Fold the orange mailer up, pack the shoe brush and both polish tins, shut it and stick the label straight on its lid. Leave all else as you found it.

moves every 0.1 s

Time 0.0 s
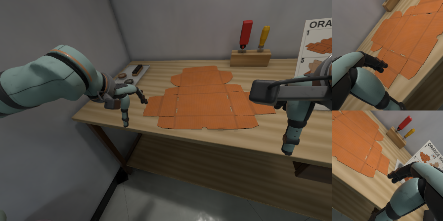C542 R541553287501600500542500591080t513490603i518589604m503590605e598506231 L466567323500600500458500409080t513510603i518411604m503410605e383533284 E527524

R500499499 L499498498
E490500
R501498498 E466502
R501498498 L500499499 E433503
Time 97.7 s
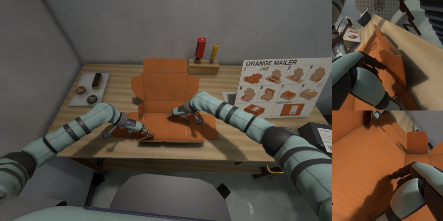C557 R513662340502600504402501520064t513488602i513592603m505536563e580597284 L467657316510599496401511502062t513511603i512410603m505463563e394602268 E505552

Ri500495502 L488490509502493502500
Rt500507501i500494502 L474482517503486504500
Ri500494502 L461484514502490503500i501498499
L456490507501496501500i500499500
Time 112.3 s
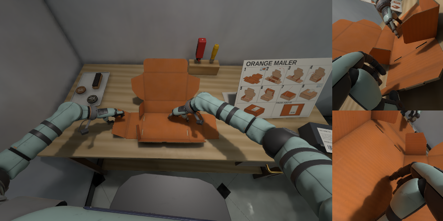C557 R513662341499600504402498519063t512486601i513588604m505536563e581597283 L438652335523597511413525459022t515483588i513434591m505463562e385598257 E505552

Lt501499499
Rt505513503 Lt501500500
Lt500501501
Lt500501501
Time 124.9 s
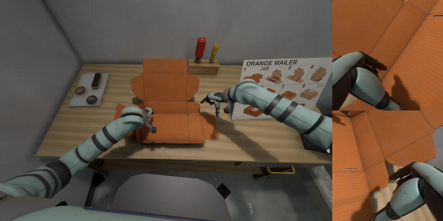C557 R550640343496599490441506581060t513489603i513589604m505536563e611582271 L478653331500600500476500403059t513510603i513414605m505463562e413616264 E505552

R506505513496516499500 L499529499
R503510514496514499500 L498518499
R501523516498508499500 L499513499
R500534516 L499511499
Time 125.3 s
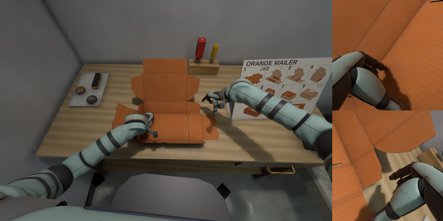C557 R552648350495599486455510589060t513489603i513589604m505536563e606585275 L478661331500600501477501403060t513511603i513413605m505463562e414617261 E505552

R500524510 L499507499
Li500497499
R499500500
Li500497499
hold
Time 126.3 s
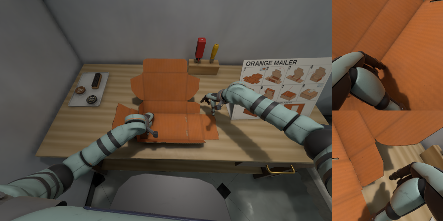C557 R552652352495599486455510589060t513489603i513589604m505536563e601588277 L478662332500600500477500403062t513511603i513411604m505463562e414617262 E505552

hold
R499499500
R493502500 L499505498
R483508500 L499508498
R483511494500498500500 L498510498
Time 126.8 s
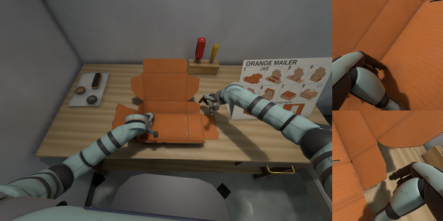C557 R548654352495599486455510589060t513489603i513589604m505536563e599589278 L478662332500600501477501403062t512512603i512411604m505463562e414617262 E505552

R492510483500493500500 Lt501497501
R501504478502488500500 L498509498
R504495479504485501500
R503489483504483501500 Lt501496501
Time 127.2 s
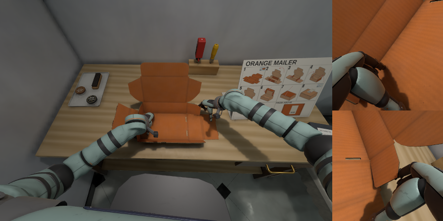C557 R548656344496599489441507581061t513489603i513590603m505536563e603590273 L478662332500600501477501403062t512512603i512411604m505463562e415617262 E505552

R500488487504483501500
R496490489504483502500i500499501
R494491490504483502500 Lt502496502
R492492492504483502500 Li502499500
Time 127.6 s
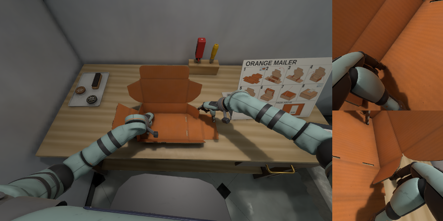C557 R547652340496600495423500563060t513490603i512588604m505536563e607589271 L478662332500600501477501403062t512511602i512411604m505463562e415617262 E505552

R488493494504483503500 Lt502495501
R485495497504484503500
R482497499504484504500i501501500
R479499501504484504500 Lt503493502
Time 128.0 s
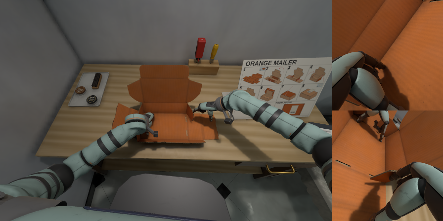C557 R541650338492600500409493542060t513490603i512588604m505536563e605590272 L478662332500600500477500403063t512512602i513410603m505463562e415617263 E505552

R475501504504485503500
R473503508503487501500 Li502501500
R473506512501489500500i501502499 Lt503493502
R476510515500493500500
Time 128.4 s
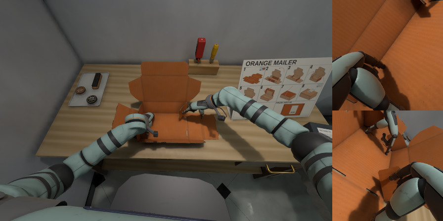C557 R530652341489599502403489522060t513490603i513588604m505536563e594593279 L478662332500600500477500403063t513512602i513409603m505463562e415617263 E505552

R479513517501497500500 Lt503492503i502502501
R486511514i500504499
R494505507 Li501503502
R506495496i500505498 Lt502492502
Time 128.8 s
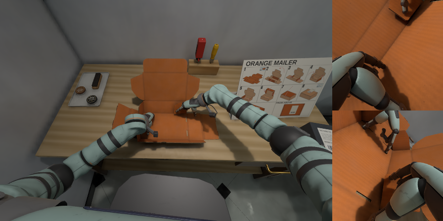C557 R524657347489599502403489519060t513490603i514589604m505536563e585595283 L478662332500600500477500403063t513512603i513410603m505463562e415617262 E505552

R519483482500503500500i499503499 Lt502492502
R533481479499502498500 Lt502491502i501503501
R543486487499499496500i499500500
R544493488498497493500i500498501
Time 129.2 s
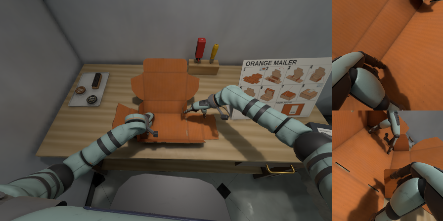C557 R537650340492600502402492521062t513490603i513592603m505536563e599592277 L478662332500600500477500403063t513512603i513410603m505463562e414617263 E505552

R539499479498497491500i500497501
R532502468497497490500 Lt503490503i501504502
R527503460497497490500
R523503456498497491500
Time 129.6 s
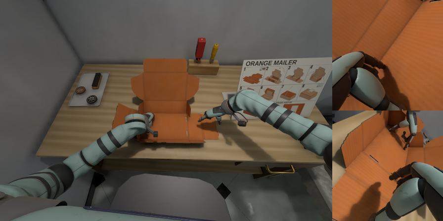C557 R552651327506600500402506516060t513489603i513589604m505536563e611587268 L478662332500600500477500403062t513512603i513410603m505463562e415617262 E505552

R519502454498497491500 Lt502489503i500505502
R513502453500497492500
R504504451504497494500 Li501505502
R491506456507498497500
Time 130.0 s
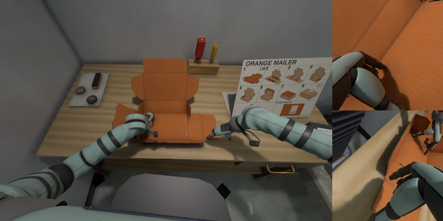C557 R558653307517598503402517513060t513489603i513589604m505536563e621583256 L478662332500600500477500403062t512512603i512410604m505463562e414617263 E505552

R478506469508498499500 Lt503488503
R477504483506498499500
R487501494
Lt503488503i501505502
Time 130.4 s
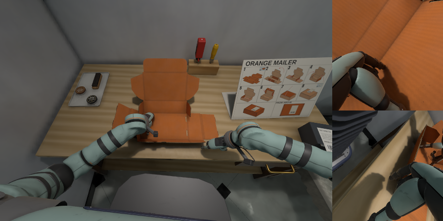C557 R551655298518598512402517512060t513489603i513589604m505536563e621587251 L478662332500600500477500403062t513511603i513410604m505463562e415617263 E505552

hold
Lt503487503
Lt503488503
R499500503 Li501506502
R499502514499501501500 Lt503489502
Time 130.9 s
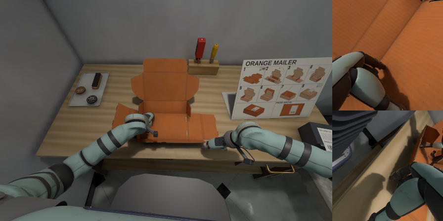C557 R551655299518598512402517512060t513489603i513589604m505536563e620587251 L478662332500600500477500403062t513511603i513410604m505463562e415617263 E505552

R500502525499501502500 Lt503490502
R500496530498501505500 Lt503491502
R499490530498502508500m500501500 Lt503492501
R492490528497503509500 Lt503493501
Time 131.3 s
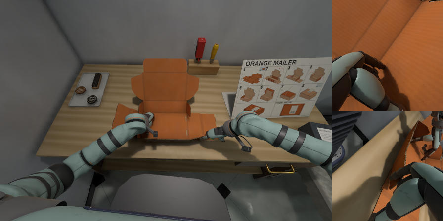C557 R551654310511599509401510513060t513489603i514589604m505536562e618586257 L478662332500600500477500403062t513511603i513410603m505463562e415617263 E505552

R484490524497504510500 Lt503495500i501507502
R479492519498504510500i499501500
R475496515498504510500
R472500510497502509500i499502499 Li501508503
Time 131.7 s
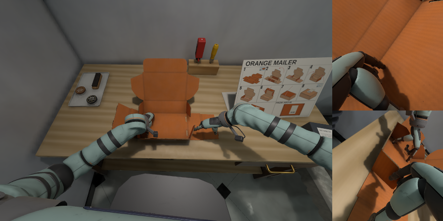C557 R542651318497600505402496519060t513490603i513588604m505537562e613589263 L478662332500600500477500403063t513512602i513410603m505463562e415617263 E505552

R470502505497499507500i499502499
R470505500498495504500
R471508496498492502500
R474511491498490501500i500503499 Li501508502
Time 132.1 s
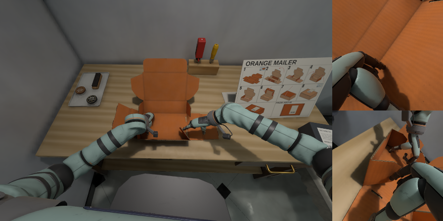C557 R529653318489599500401489513060t513490603i512588604m505537562e605594268 L478662332500600500477500403062t513512602i513411604m505463562e415617263 E505552

R479512488498489500500i500502499
R488508491499493500500
R498500498500499499500i501501499 Lt503493502
R513489508501507497500i501499500
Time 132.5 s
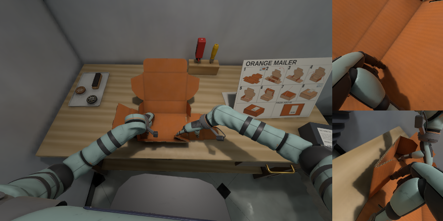C557 R524657315490599497401490503061t513490603i512590603m505537562e601597269 L478662332500600500477500403063t513512602i513410603m505463562e415617263 E505552

R527481514502513496500i501498501
R540483511502510498500i501496502 Li501510503
R545489504501504499500i501499501 Lt502492502i501511503
R530495501 Li501512503
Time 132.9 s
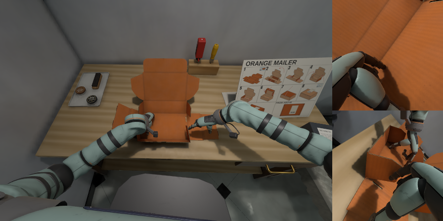C557 R539650319493600501402493516060t513489603i513588604m505537562e611590265 L478662332500600501477501403063t513513602i513411604m505463562e414617263 E505552

R510498500500500500500i500501500 Li501513503
R500499501 Li501514503
Li501515504
hold
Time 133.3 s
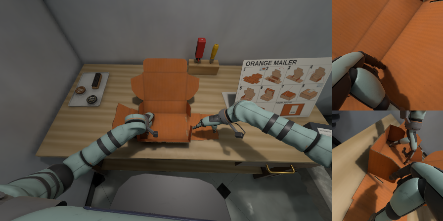C557 R542650319493600501402493516061t513490603i513589604m505537562e612589264 L478662332500600501477501403063t513513602i513411604m505463562e415617262 E505552

Li501515503
hold
hold
hold
hold
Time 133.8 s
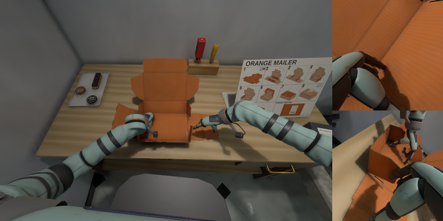C557 R542650319493600501402493516060t513490603i513589604m505537562e612589264 L478662332500600501477501403063t513513602i513411604m505463562e414617262 E505552

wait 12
Lt502492501
hold
hold
hold
hold
Lt501491502
hold
hold
hold
Lt502490502
hold
hold
Lt502489502
hold
Lt502489503
R500499501499502500500
R502499505496507502500
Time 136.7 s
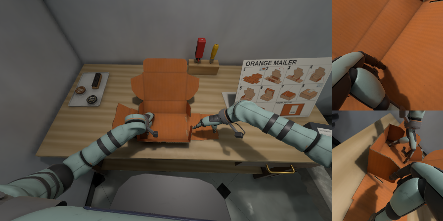C557 R542650319493600500402493519060t513490603i513589604m505537562e612589264 L478662332500600501477501403062t513512602i513412604m505463562e414617262 E505552

R503500509493513504500
R503501511491515505500 Lt502491501
R502501511491515505500 Lt502492501
R501500512491515505500 Lt502493500
